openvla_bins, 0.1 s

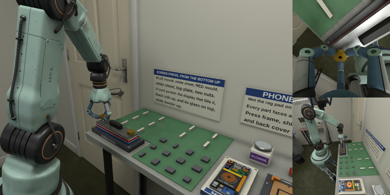R -199 95 857, 0 94 33, -32 31 -89, 27, tips 0 -23 132, 18 9 132, -18 9 132. Base. Camera 422, 0 -94 -33

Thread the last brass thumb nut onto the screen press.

128 130 129 128 131 129 20 128 128 128 128 128 128 128 128 128 128 128 128
